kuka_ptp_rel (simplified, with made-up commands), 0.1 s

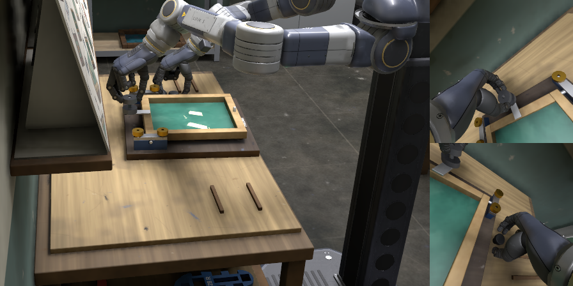R joints 57 64 -90 119 31 -91 71, 456 -202 38, 0 1 -100, 96 -27 0, 40, tips 15 19 125, 23 74 126, 6 74 125, -10 40 66, -21 39 59. L joints 9 94 -94 75 61 -71 69, 595 -32 108, 0 -1 -100, -100 6 -1, 28, tips 15 -24 125, 24 -66 126, 6 -66 125, -10 -43 56, -22 -42 51. Torso joints 507. Base. Camera 734 1411 727, -22 -86 -46, -97 22 5

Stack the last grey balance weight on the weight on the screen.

R: GRIP(40.2)
L: PTP_REL {A1 -0.03, A2 -0.44, A3 -0.20, A4 -0.13, A5 -0.41, A6 0.30, A7 0.11}
L: GRIP(12.9)
